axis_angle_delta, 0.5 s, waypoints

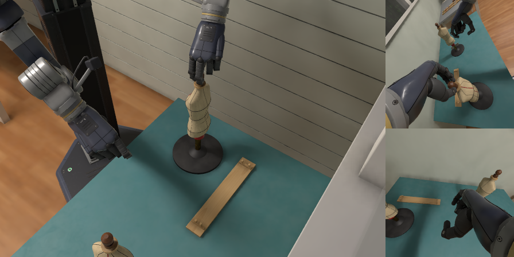R 491 -57 272, -4 42 -91, 100 9 0, 30, tips 16 16 107, 16 78 108, 6 44 74, -10 40 66, -22 40 59. L 431 193 339, 0 0 -100, -69 72 0, 13, tips 17 -31 124, 25 -58 125, 6 -61 125, -10 -41 59, -21 -40 54. Base. Camera 1048 -194 989, -55 33 -77, 51 86 1

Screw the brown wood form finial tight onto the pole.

right position: 0.1 0.0 0.0; gripper: 3.0; thumb: -0.1 0.0 0.0; index: 0.0 0.0 0.0; middle: 0.0 0.0 0.0; ring: 0.0 0.0 0.0; little: 0.1 0.0 -0.1
left position: 0.2 -0.1 0.0; rotation: 0.00 0.00 -1.00 58.4; gripper: 0.0; thumb: -0.1 -1.6 -0.5; index: -0.2 0.7 -0.2; middle: 0.0 0.6 -0.3; ring: -0.1 -0.1 -0.3; little: 0.0 -0.1 -0.2
base: 0.0 0.0 0.0
